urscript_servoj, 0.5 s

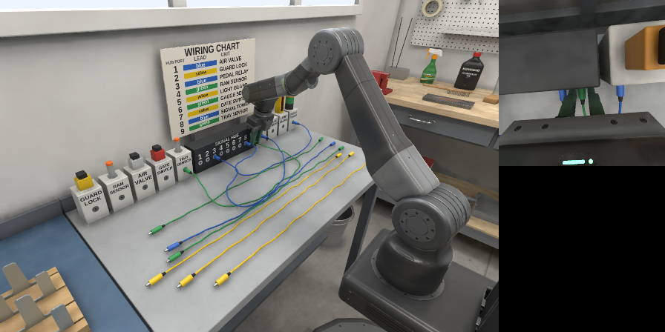R joints 9 54 58 3 54 -10, 732 -163 47, 25 0 -97, 0 -100 0, 19. Torso joints 420. Base. Camera 16 627 556, 59 -63 -51, -72 -69 1
servoj([0.1569, 0.9341, 1.0115, 0.0504, 0.9437, -0.1792])
rq_move(210)
set_torso([0.420])
set_base([0.000, 0.000, 0.0000])

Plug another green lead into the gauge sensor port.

servoj([0.1630, 0.8778, 1.0414, 0.0458, 0.9586, -0.1697])
rq_move(205)
set_base([0.000, 0.000, 0.0002])
